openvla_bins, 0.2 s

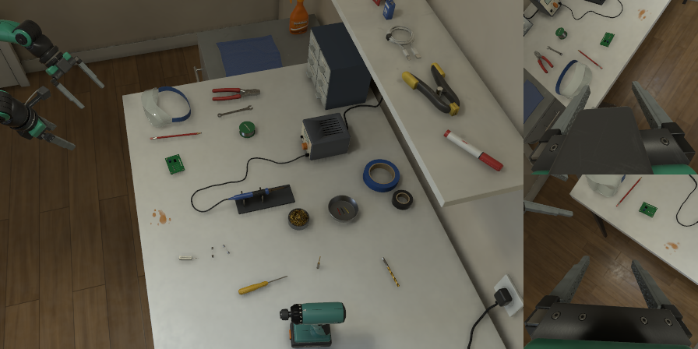R -555 -106 1416, 23 22 95, 70 63 -32, 80. L -534 -248 1599, 60 66 46, -58 75 -32, 80. Base. Camera 1346, 0 -58 -82

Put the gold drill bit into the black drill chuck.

128 128 128 128 128 128 255 128 128 128 128 128 128 255 165 122 120
